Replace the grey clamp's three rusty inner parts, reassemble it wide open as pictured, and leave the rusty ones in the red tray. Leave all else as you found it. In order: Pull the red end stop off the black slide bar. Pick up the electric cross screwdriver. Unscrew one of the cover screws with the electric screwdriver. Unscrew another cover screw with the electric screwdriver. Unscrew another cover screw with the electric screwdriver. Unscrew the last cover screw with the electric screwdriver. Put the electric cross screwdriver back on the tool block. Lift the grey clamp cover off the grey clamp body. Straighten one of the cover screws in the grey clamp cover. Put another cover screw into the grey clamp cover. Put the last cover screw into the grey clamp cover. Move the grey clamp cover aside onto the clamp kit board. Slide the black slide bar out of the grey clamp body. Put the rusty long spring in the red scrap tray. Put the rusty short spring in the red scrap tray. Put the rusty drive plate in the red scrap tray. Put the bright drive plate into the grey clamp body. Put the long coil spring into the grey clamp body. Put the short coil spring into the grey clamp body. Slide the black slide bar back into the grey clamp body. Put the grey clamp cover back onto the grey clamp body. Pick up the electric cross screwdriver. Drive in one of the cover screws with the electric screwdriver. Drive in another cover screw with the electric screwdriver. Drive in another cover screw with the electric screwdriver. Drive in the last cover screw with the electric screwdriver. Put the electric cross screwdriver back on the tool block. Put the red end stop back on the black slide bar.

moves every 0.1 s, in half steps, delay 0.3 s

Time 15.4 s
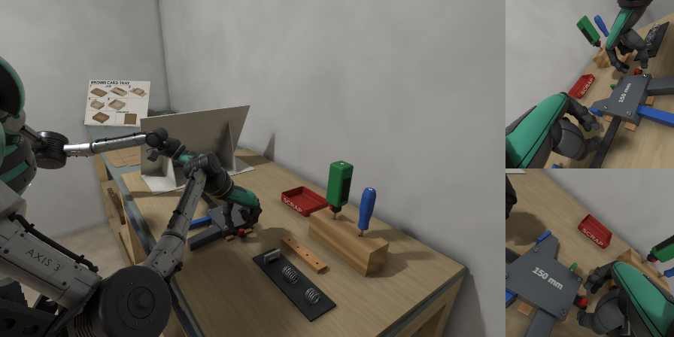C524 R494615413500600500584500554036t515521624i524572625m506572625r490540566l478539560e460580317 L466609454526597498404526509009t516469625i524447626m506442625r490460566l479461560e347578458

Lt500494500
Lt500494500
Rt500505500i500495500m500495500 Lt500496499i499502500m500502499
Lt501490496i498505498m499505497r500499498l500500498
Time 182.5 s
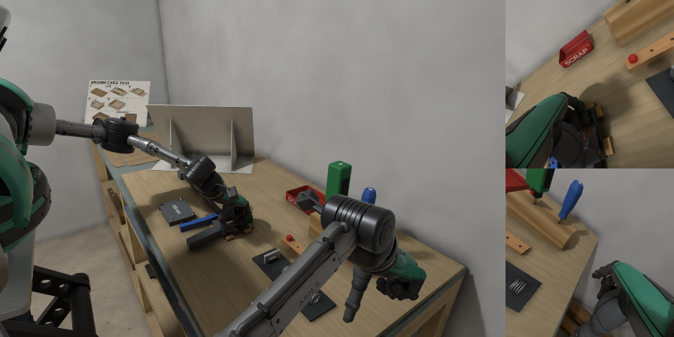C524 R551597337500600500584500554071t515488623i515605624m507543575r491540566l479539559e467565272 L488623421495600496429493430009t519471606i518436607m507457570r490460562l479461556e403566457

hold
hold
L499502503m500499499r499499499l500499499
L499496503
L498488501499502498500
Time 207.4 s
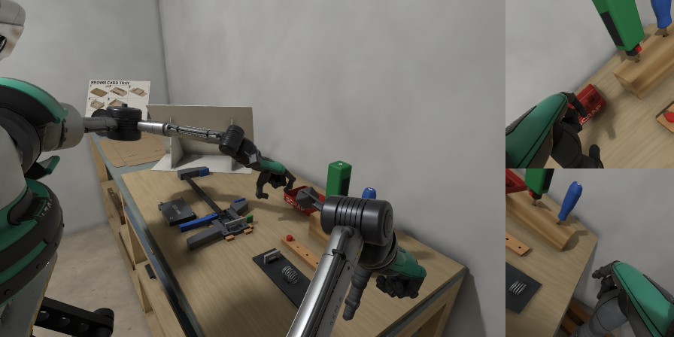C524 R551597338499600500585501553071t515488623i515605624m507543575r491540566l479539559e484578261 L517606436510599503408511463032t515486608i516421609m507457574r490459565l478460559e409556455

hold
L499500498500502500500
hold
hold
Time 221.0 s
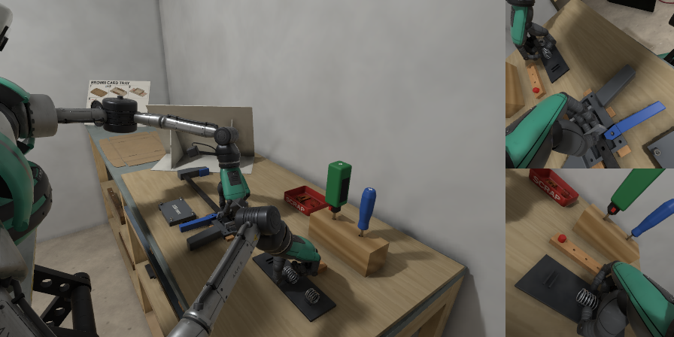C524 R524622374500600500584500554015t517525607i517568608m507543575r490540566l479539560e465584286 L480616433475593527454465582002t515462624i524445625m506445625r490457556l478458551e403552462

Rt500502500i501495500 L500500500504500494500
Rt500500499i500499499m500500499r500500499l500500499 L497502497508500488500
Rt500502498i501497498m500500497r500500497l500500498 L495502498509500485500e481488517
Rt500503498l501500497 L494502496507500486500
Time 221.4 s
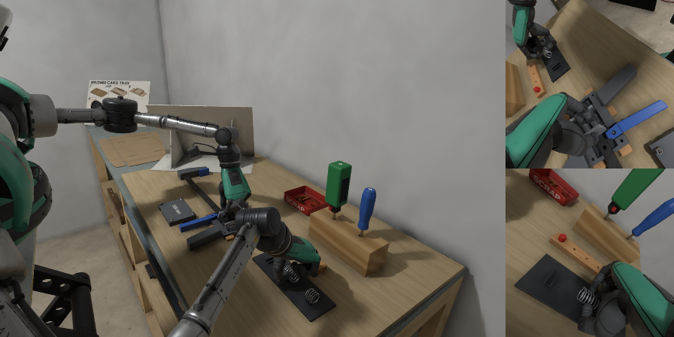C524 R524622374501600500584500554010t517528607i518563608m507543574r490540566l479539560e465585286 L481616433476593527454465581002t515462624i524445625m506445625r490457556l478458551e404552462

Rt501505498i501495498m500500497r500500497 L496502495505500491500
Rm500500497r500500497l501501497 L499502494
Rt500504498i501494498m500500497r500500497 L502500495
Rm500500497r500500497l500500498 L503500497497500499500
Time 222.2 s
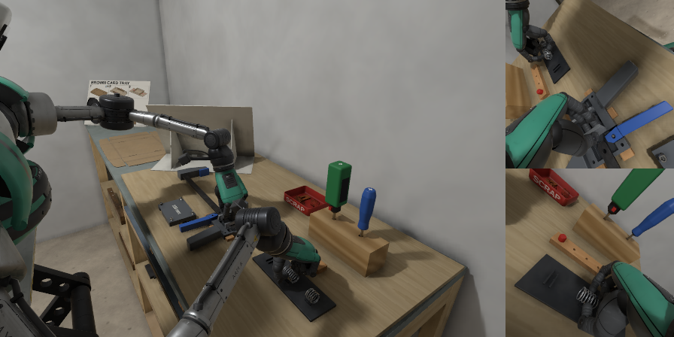C524 R524622374501600500584500554009t518529607i518563608m507543568r490540560l479540555e464584286 L480617432487594531450466580002t515462624i524445625m506445625r490457556l478458551e400550465

L495502509478500490500
Rm500501498r500501499l500501499 L497502508480500489500
L498502505486500493500
hold
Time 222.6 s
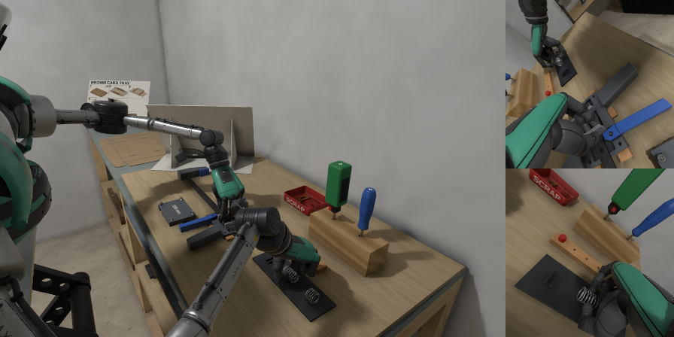C524 R524622374501600500584500554009t518529607i518563608m507543565r490540557l478541552e464584286 L479618433495599513448486584002t515462624i524445625m506445625r490457556l478458551e393555470

Rm500501499r500502499 Li499504499m500505497
hold
hold
L496496502500500496500
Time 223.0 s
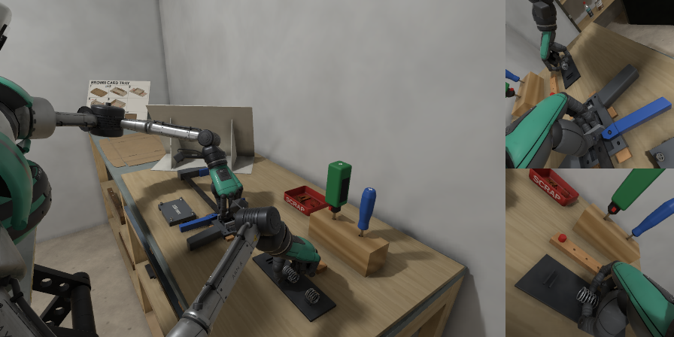C524 R524622374501600500584500554009t518529607i518563608m507544563r490541557l478541552e464584286 L479618434499600505448496585002t515462624i524445625m506445625r490457556l478458551e389558471

L495496502498502490500
L495498502500506489500
L496500502501510493500
L497500503503510497500
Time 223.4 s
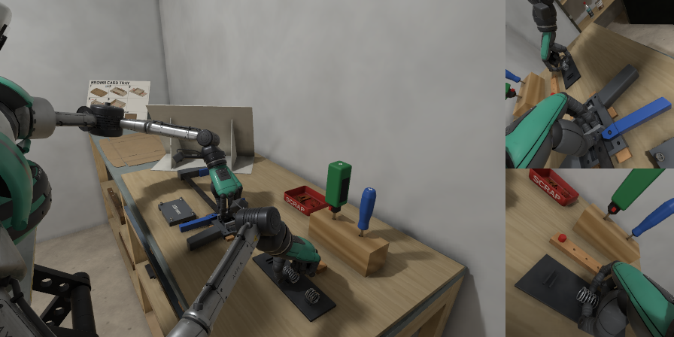C524 R524622374501600500584500554010t518529607i518563608m507545562r490543556l478541551e464584286 L479618434501600505448497585002t515462624i524445625m506445625r490457556l478458551e388558472

L497502503501510497500
L497502503501510497500
Lt500492498m500503499
L500502500500496500500
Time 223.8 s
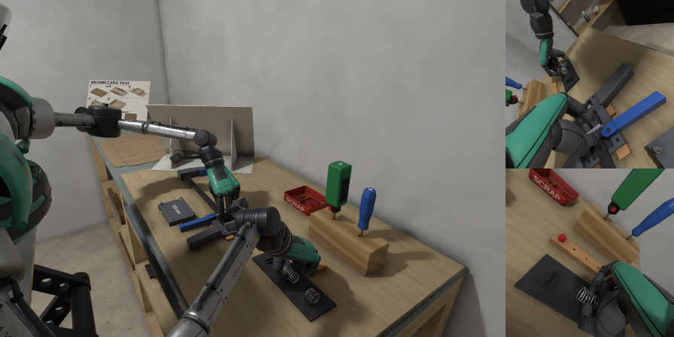C524 R524622374501600500584500554010t518529607i518563608m507545562r490543556l478541551e464584286 L478618434507600505453499588002t516462624i524444625m506445624r490457556l478458551e386559472

L501502497501486502500
L503502497499482503500
L503502497497484503500e500492504
L502502499497494503500
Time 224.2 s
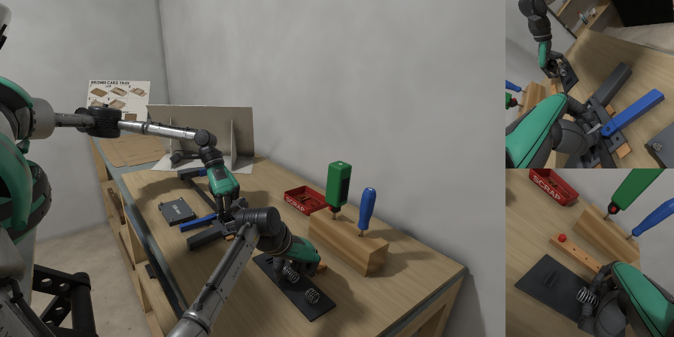C524 R524622374501600500584500554010t518529607i518563608m507545562r490543556l478541551e464584286 L478618434508600505454499589002t516462624i524444626m507445625r490457556l478458551e386560472

L500500500497502503500
L501498502
hold
hold
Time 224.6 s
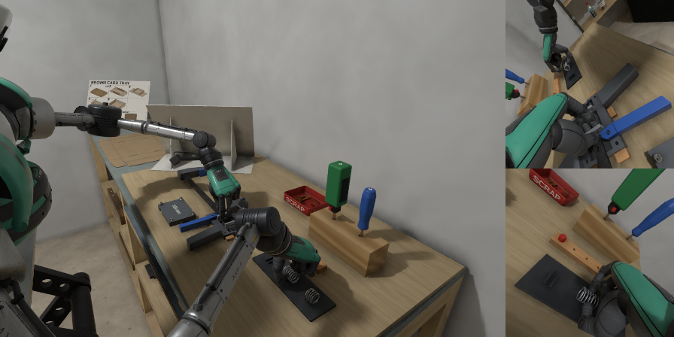C524 R524622374501600500584500554010t518529607i518563608m507545562r490543556l478541551e465585286 L479619434505600504447499585002t515461624i524444625m507444625r490457556l478458551e386559473

L500500500t500495498i499504499
Lt500498500i500501500m500501500
Lt500501500i500499500m500499500
Lt500501500i500499500m500499500
Lt500502500i500498500m500498500
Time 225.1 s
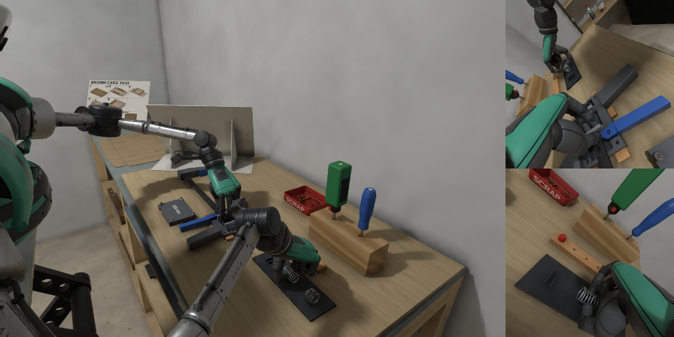C524 R524622374501600500584500554010t518529607i518563608m507545562r490543556l478541551e465585286 L479618434504600504448499585002t515461624i524444626m507445625r490457556l478458551e386559473

Lt500503500i500498500m500498500
Lt500505500i500497499m500497499
Lt500506500
Lt500506501i500498500
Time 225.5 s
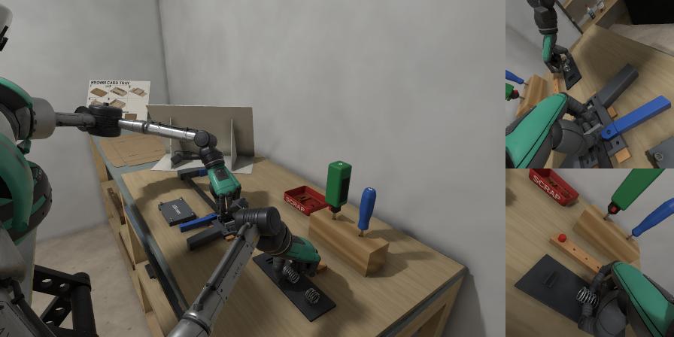C524 R524622374501600500584500554010t518529607i518563608m507545562r490543556l478541551e465585286 L479618434504600504448499585004t516462624i524442626m507442626r490457556l478458551e386559473

Lt500506501
hold
Lt499505501
Lt499505501
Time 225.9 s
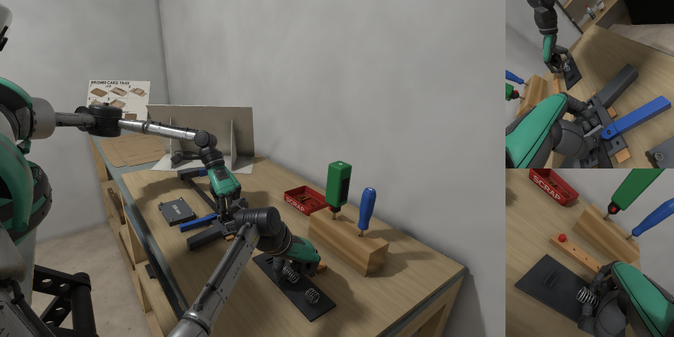C524 R524622374501600500584500554010t518529607i518563608m507545562r490543556l478541551e465585286 L479618434504600504448499585010t516465623i524439625m507439625r490457556l478458551e386559473

hold
L499498503t499508502i500498500m500497501r500501502l500501501
L499482503t499509502r500503503l501503503
L497466503t499510502i500497500m500497501r500501505l500501504
R500490500 L494462507500492500500t500508500i500492500m499493500r500501503l500501503
R498480501 L491472515500484500500t500507499i500489500m499489500r500499505l500499504
R498464501 L485484524498474501500r500501505l501501504
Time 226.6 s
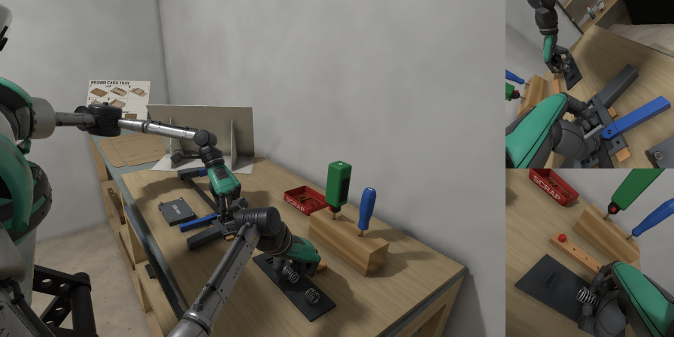C524 R524622374501600500584500554010t518529607i518563608m507545562r490543556l478541551e465585286 L479617434504600504448499585019t515471625i524437626m507437625r490458557l478460552e386558473

R494454507 L481490530498468501500r500501505l501501504
R478458529 L478494534497464499500r500500502
R462474552 L479496536497462499500r500500501
R447488572 L477498537498462501500e456482515
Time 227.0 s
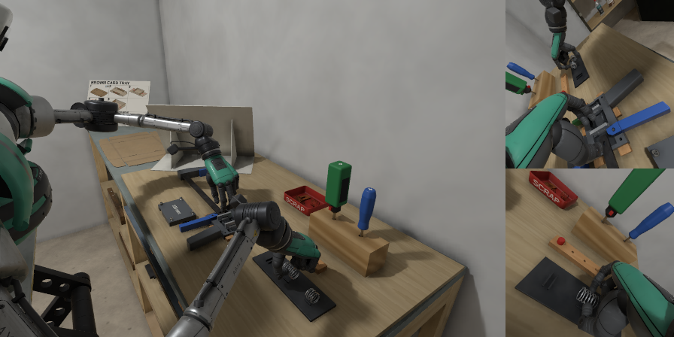C524 R524619375500600500584500554010t518529607i518563608m507545562r490543556l478541551e465584286 L477611437503600504439499579038t515480625i524427626m506427626r490459563l478460557e382556476

R438494582 L477498537500464500500
R436498588 L477496537500464500500
R436500588 L477498537498464501500
R435500586e499514577 L479496536497464499500
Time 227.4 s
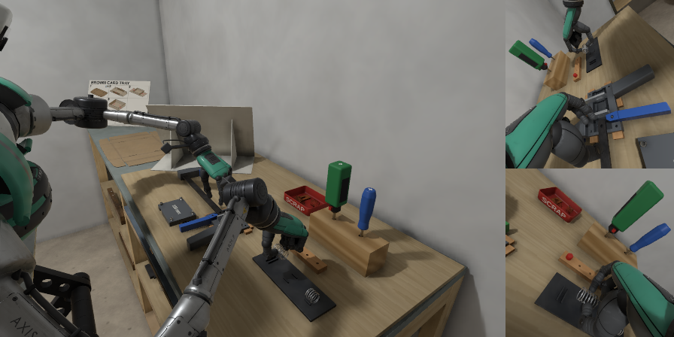C524 R517613384500600500584500554010t518529607i518563608m507545562r490543556l478541551e467586294 L472610444502600503420500559040t515481624i524426626m506426626r490460566l479461559e372553479

R435498586e497510578 L479498536497464499500
R435498586t500503498i501493496l500500499e492508580 L477498537500464500500
R435500586e488508582 L477498537500464500500
R438498582 L479496536498462501500
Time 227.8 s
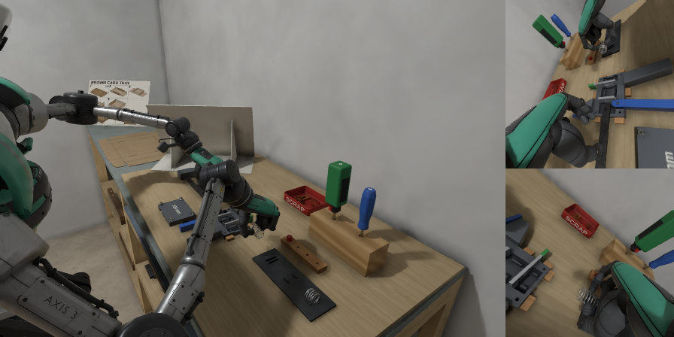C524 R504613403500600500584500554010t518529607i518563608m507545562r490543556l478541551e467590310 L468610452502600503407501536040t515481624i524426626m506426626r490460566l479461560e364551481

R445500573 L477498537498462501500
R463510549 L477496537498464501500
R480520529 L478496534498464501500
R491516510 L478496534500464500500
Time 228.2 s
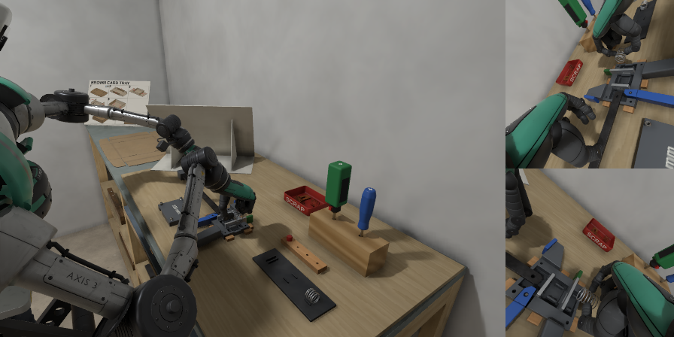C524 R491613421500600499584500554010t518529607i518563608m507545562r490543556l478541551e465592327 L463610460501600502400501510040t515481624i524426626m506426626r490460566l479461560e357550482

L478498534500464500500
L479498536498462501500
L479498536498462501500
R500500500 L478498534500464500500
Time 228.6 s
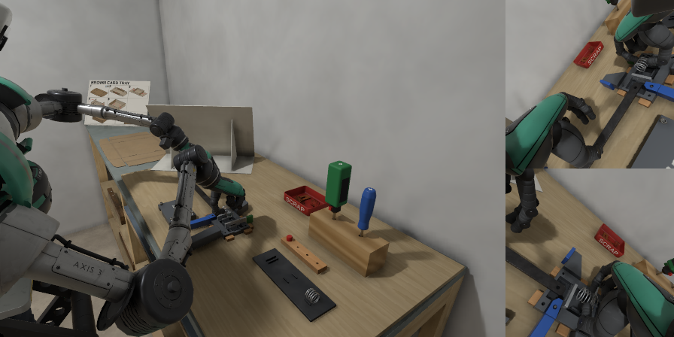C524 R485616428500600499584500554010t518529607i518563608m507545562r490543556l478541551e463592334 L458609468500600502401501483040t515481624i524426626m506426626r490460566l479461560e351549482

L479500531500468500500
L485510524500478500500
L492518512498488501500e500498500
L495516504500494500500
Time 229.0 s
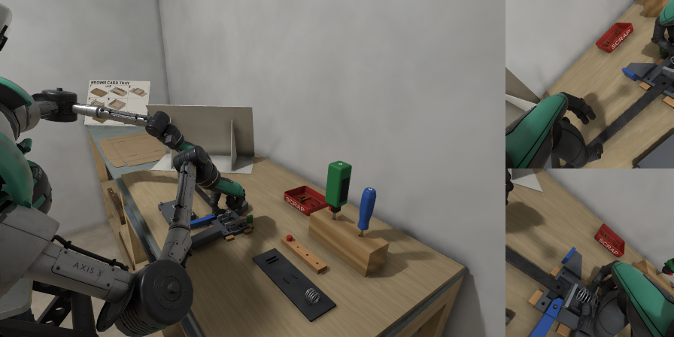C524 R485616428500600500584500554010t518529607i518563608m507545562r490543556l478541551e463592333 L454609475500600501410501457040t515481624i524426626m506426626r490460566l479461560e348549482

L498504501500498500500
L500500500
hold
R500500500
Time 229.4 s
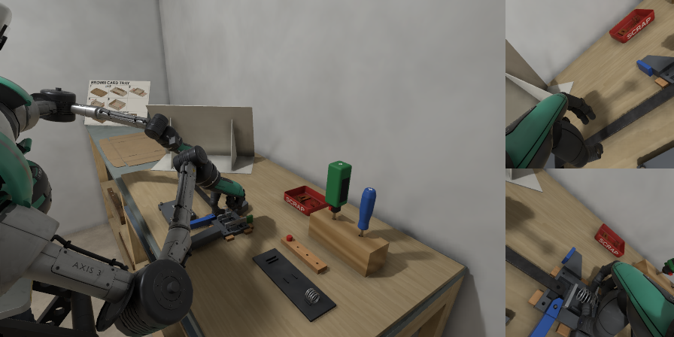C524 R485616428501600500584500554010t518529607i518563608m507545562r490543556l478541551e463592333 L452611479500600500415500447040t515481624i524426626m506426626r490460566l479461560e347549482

R500508500500498500500
R501518497497494499500
R501522497
R500520500
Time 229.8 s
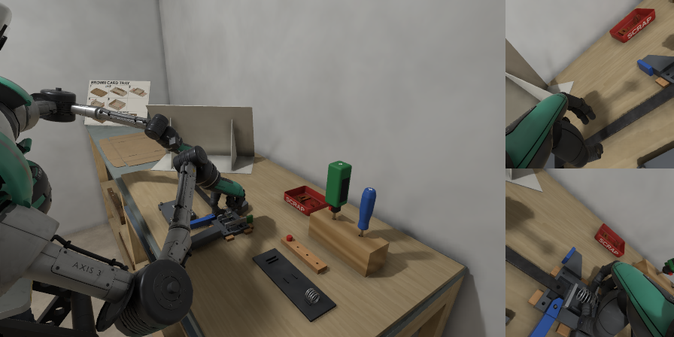C524 R485616428500600500584500554010t518529607i518563608m507545562r490543556l478541551e463592333 L452611479500600500415500447040t515481624i524426626m506426626r490460566l479461560e347549482

R495514504
R494506507
R497502503
R501504497
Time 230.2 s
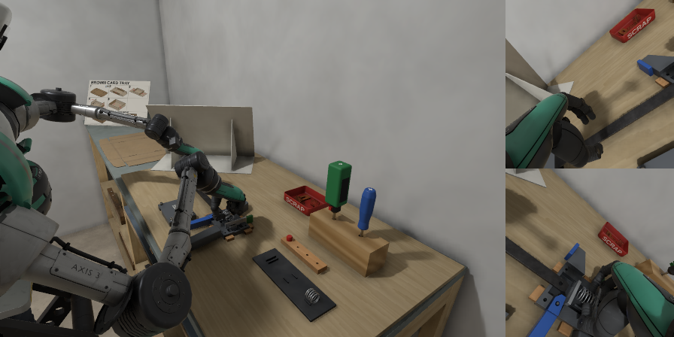C524 R486620428501600498583500556010t518529607i518563608m507545562r490543556l478541551e462593332 L452611479500600500415500447040t515481624i524426626m506426626r490460566l479461560e347549482

R501510497
R499512498
R500508500
hold
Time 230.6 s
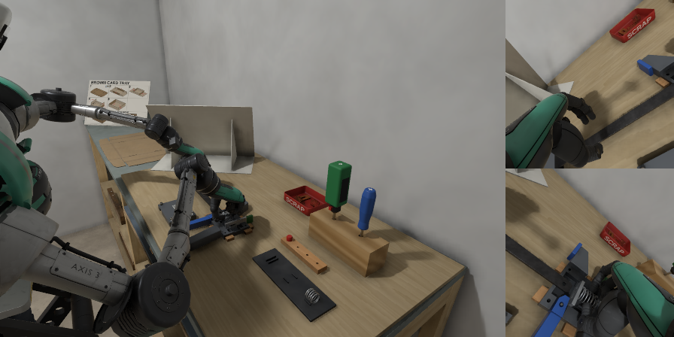C524 R485621429501600498583500556010t518529607i518563608m507545562r490543556l478541551e462593333 L452611479500600500415500447040t515481624i524426626m506426626r490460566l479461560e347549482

R500500500
hold
Rt498503498i500495498
Rt499501499i500498499
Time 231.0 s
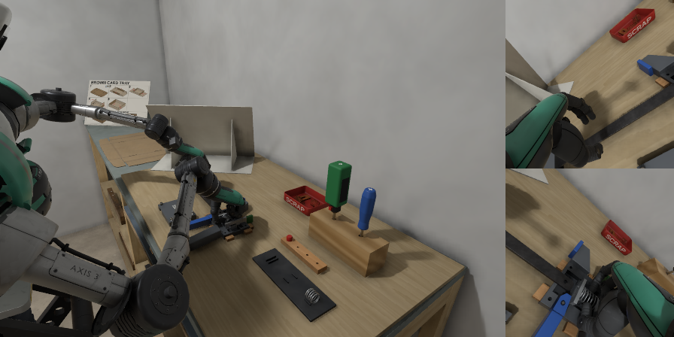C524 R485623429501600498583500556010t519529607i518563608m507545562r490543556l478541551e461594332 L452611479500600500415500447040t515481624i524426626m506426626r490460566l479461560e347549482

Rt500499500i500501500
Rt500498500
Rt500497500i500502500
Rt500497500i500503500
Rt500496501i500504500
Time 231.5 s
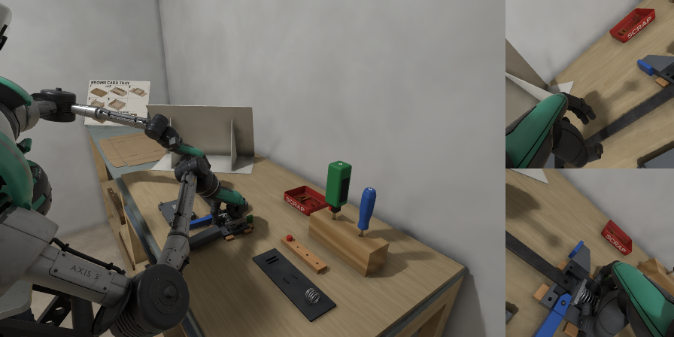C524 R485623429501600498583500556010t519529607i518563608m507545562r490543556l478541551e461594332 L452611479500600500415500447040t515481624i524426626m506426626r490460566l479461560e347549482

Rt499496500
hold
Rt499498500
hold
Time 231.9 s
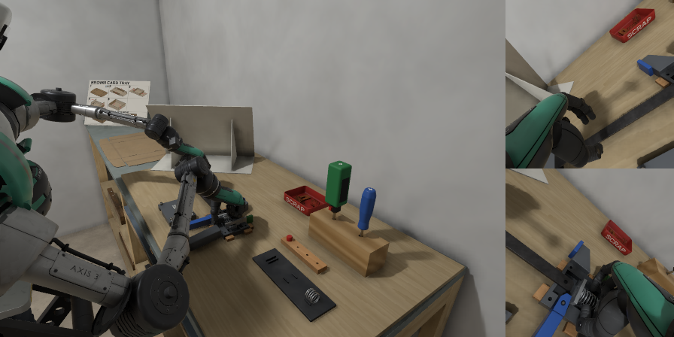C524 R485623429501600498583500556015t519525607i518566608m507545562r490543556l478541551e461594332 L452611479500600500415500447040t515481624i524426626m506426626r490460566l479461560e347549482

hold
R500496500
R500480500t499500500
R501462497t499499500i500502500m500499503r500499502l500499501
R508456488t499501500i499502500m500499506r500497503l501498505
R517460475t499501499r500498506l501499504
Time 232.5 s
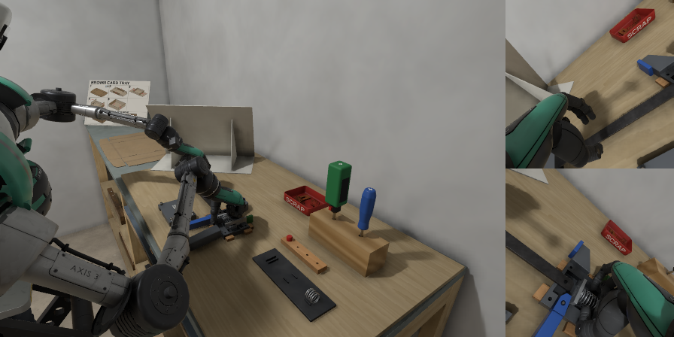C524 R485623429501600498583500556019t519522607i518568608m507545562r490543556l478541551e461594332 L452611479500600500415500447040t515481624i524426626m506426626r490460566l479461560e347549482

R535472451499500503500m500500506r500499504l501498504e522490462
R550488430498502505500m500500506l500499504e523492439
R561498416498502505500r500500502l500500504e519494426
R561500411498502505500m500500503e514492424
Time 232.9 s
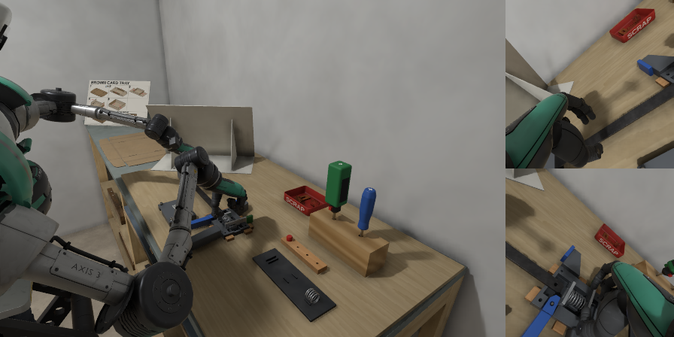C524 R487615426501600499583500556019t517523607i517570608m507544567r490540559l478540554e463592331 L452611479500600500415500447040t515481624i524426626m506426626r490460566l479461560e347549482

R563498411497500503500r500500502
R564498412495500504500r500500502
R562498413496502506500
R561498411498502505500r500500502
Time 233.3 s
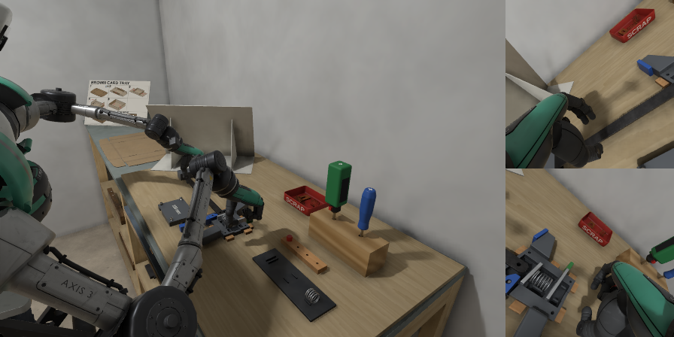C524 R498613410498600498584503555019t517523606i517570608m507544573r490540563l478539559e467591317 L452611479500600500415500447040t515481624i524426626m506426626r490460566l479461560e347549482

R563498411498502505500
R563498411496502506500
R562498413
R562498413497500503500
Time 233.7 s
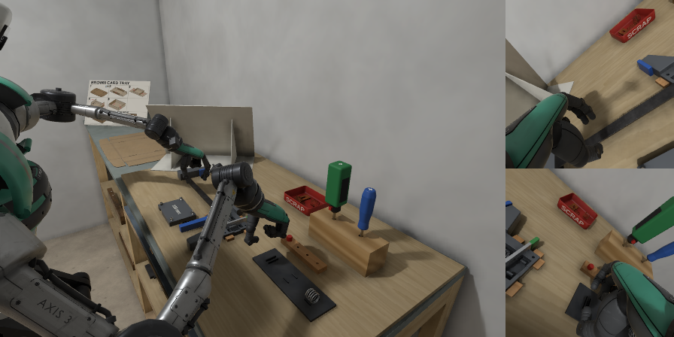C524 R511612391494600496584507554019t517523606i517570608m507544574r491540565l478539559e468587302 L452611479500600500415500447040t515481624i524426626m506426626r490460566l479461560e347549482

R560500414498502505500
R556500420498502505500
R540510443
R523520468498500501500e499490483
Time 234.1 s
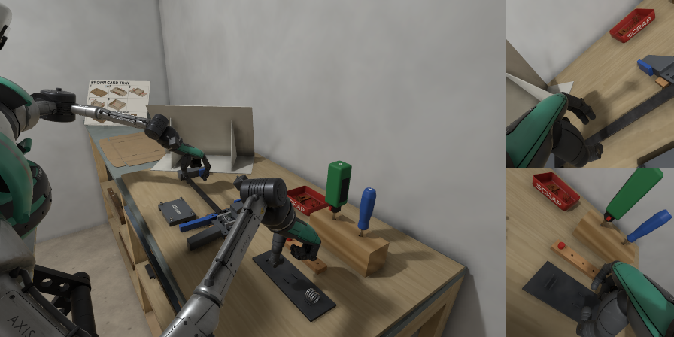C524 R524612372491599494584511553019t517523606i517570608m507544574r491540566l478539559e468582290 L452611479500600500415500447040t515481624i524426626m506426626r490460566l479461560e347549482

R510516487
hold
hold
hold
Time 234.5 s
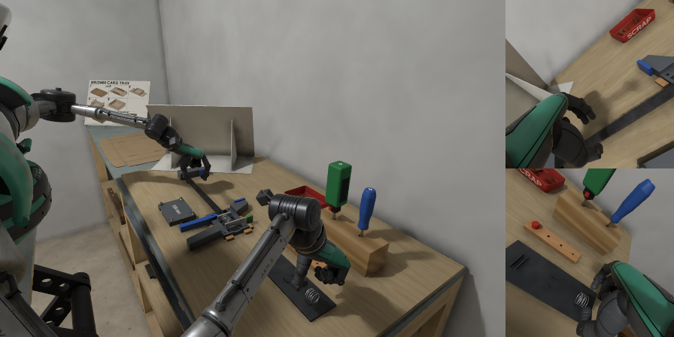C524 R532614360488599493584514553019t517523606i517570608m507544574r491540566l478539559e467579283 L452611479500600500415500447040t515481624i524426626m506426626r490460566l479461560e347549482

R500512500i500499500
R503526501t500501500
R503528501
R501524502
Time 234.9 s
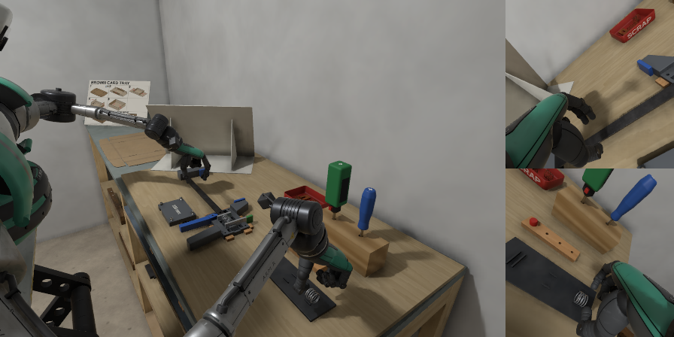C524 R533615359488599493584514553019t517523606i517570608m507544574r491540566l478539559e468578283 L452611479500600500415500447040t515481624i524426626m506426626r490460566l479461560e347549482

R498520501i500501500
R498518501
R500510500
R500504500
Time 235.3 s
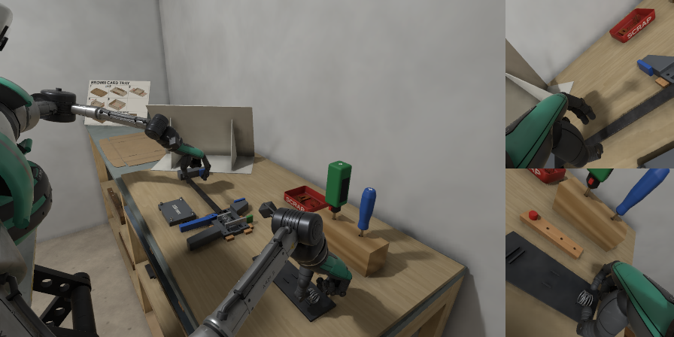C524 R533620359488599493584514553017t517524606i517569608m507544574r491540566l478539559e467580284 L452611479500600500415500447040t515481624i524426626m506426626r490460566l479461560e347549482

hold
Rt500503500i500497500
Rt501505500i501495500
Ri501495500
Rt500503500i500495500
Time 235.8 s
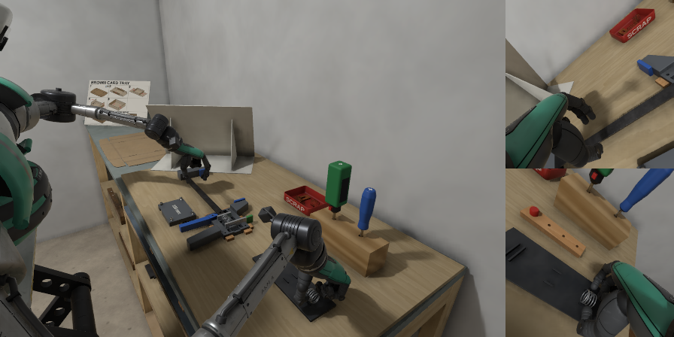C524 R533622359488599493584514553017t517524606i517570608m507544574r491540566l478539559e466581284 L452611479500600500415500447040t515481624i524426626m506426626r490460566l479461560e347549482

Ri500495500
Rt500499500i500499500
Rt500500499i500498499m500500499r500500499
Rt500502498i500497498m500500497r500500497l501500497
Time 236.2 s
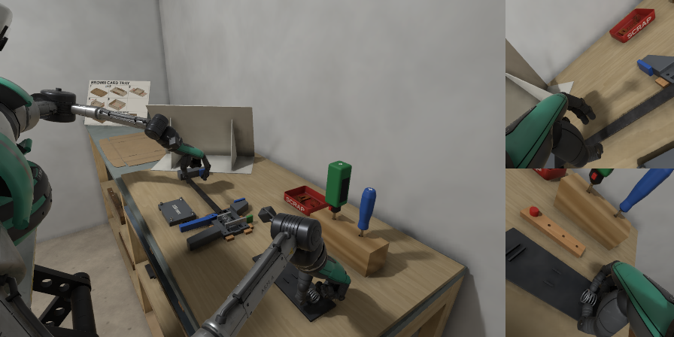C524 R533622359488599493584514553010t518529606i518564608m507544574r491540566l478539559e466581284 L452611479500600500415500447040t515481624i524426626m506426626r490460566l479461560e347549482

hold
Rt501504499i501496498m500500497r500500497
Rt500503499i501495498m500500497r499500497l500500498
Rm500500497l500500498
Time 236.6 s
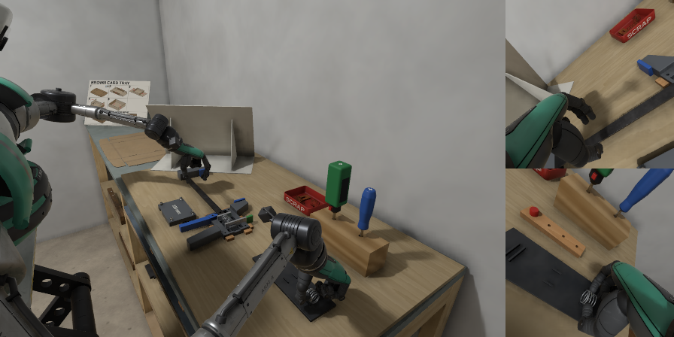C524 R533622359488599493584514553010t517528606i518563608m507544573r491540565l479539558e466581284 L452611479500600500415500447040t515481624i524426626m506426626r490460566l479461560e347549482

Rm500500497r500500497l500500498
hold
Rm500500497r500501498l500501498
hold
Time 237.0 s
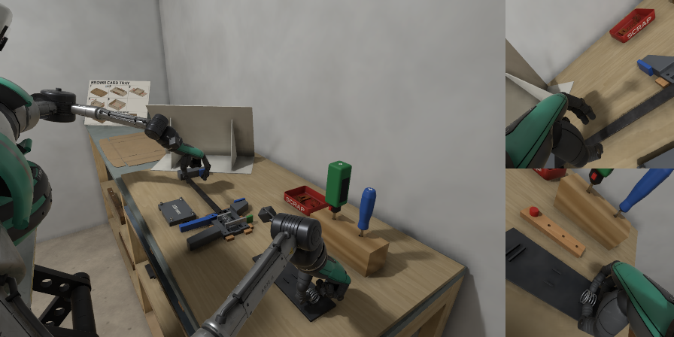C524 R533622359488599493584514553009t518529607i518563608m507544569r490540561l479540555e466581284 L452611479500600500415500447040t515481624i524426626m506426626r490460566l479461560e347549482

hold
R500492500r500501499l500501499
R500480500
R499464503
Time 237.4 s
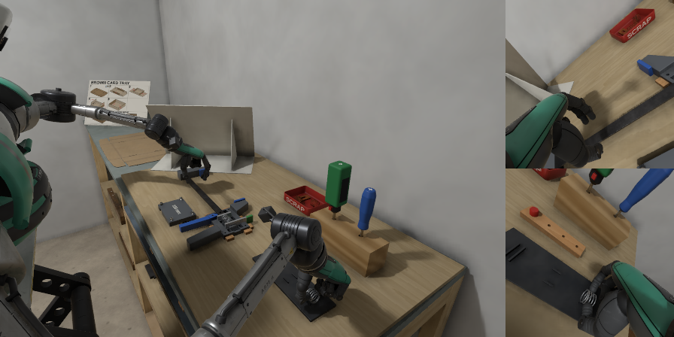C524 R533622359488599493584514553009t518529607i518563608m507544565r490541558l478541553e466581284 L452611479500600500415500447040t515481624i524426626m506426626r490460566l479461560e347549482

R494458507
R481464526
R465474549
R449486568
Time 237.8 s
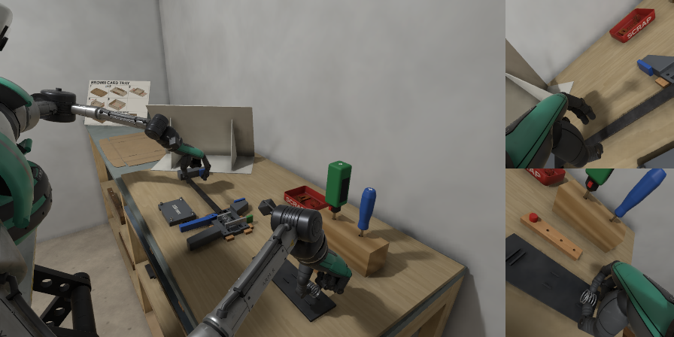C524 R533617360488599493584514553009t518529607i518563608m507544565r490542558l478541552e467580284 L452611479500600500415500447040t515481624i524426626m506426626r490460566l479461560e347549482

R443494578
R439498584
R439498584
R439498584
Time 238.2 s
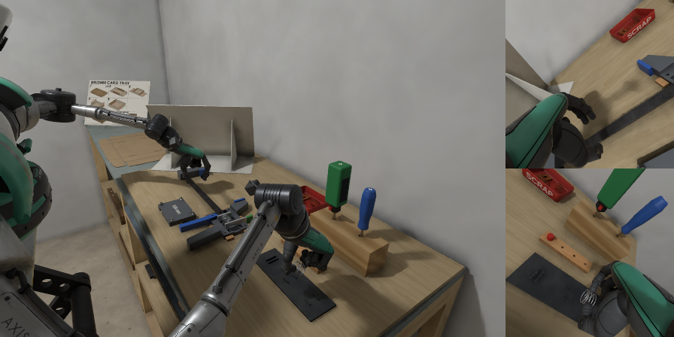C524 R525613371488599493584514553009t518529607i518563608m507544565r490542558l478541552e469581289 L452611479500600500415500447040t515481624i524426626m506426626r490460566l479461560e347549482

R439498584
R439498584
R439500584
R439500584
